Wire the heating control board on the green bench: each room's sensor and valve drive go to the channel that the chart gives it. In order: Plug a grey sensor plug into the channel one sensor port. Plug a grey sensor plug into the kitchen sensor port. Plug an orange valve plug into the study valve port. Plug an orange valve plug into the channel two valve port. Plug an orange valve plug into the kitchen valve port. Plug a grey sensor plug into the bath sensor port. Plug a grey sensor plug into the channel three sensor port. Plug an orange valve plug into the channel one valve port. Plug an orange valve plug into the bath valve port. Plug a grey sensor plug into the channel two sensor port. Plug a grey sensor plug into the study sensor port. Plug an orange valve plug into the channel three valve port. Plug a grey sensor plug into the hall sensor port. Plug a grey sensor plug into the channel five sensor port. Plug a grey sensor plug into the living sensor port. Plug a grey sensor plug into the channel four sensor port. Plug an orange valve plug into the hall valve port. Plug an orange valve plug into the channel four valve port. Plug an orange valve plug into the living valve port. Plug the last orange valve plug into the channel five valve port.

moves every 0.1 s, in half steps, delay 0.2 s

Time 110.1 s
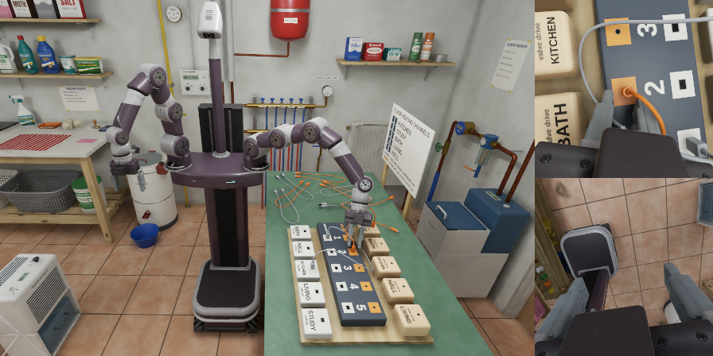C529 R361661509500600500400500500094e385556552 L581690461486587452404499526027e545599521

L519438523494464520500
L518454505493454526500
L513462499493450530500
L514462500491450531500
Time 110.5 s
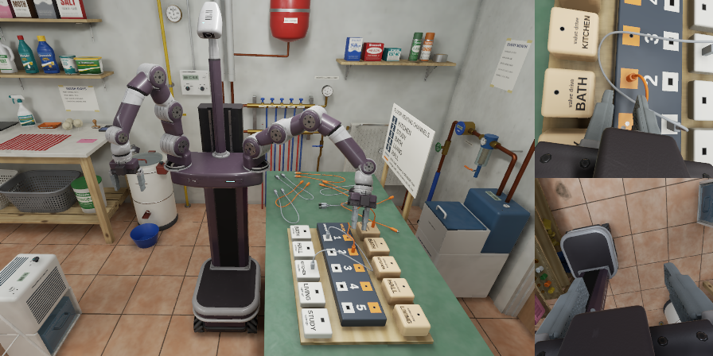C529 R360661510500600500400500500094e385556552 L585677467487584447401491510027e545590529

L515458502489450531500
L518456503489448531500
L519458504490448532500
L520462506490450532500
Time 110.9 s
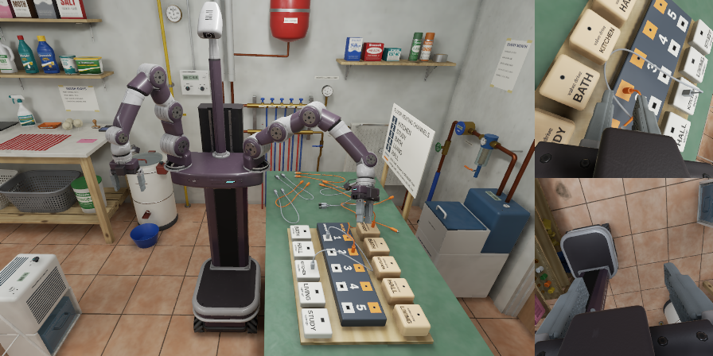C529 R360661510500600500400500500094e385556552 L589668466491577437411466471027e544587532

L521470508490452532500
L523476509490452532500
L524484511488450534500
L524492511488450534500
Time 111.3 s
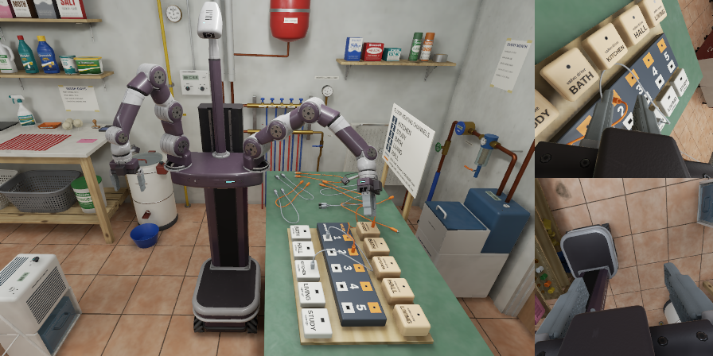C529 R360661510500600500400500500094e385556552 L594661467498571430438444445027e543584536

L526496515488452534500
L525496517485452533500
L526496519485452533500
L526494519486452535500
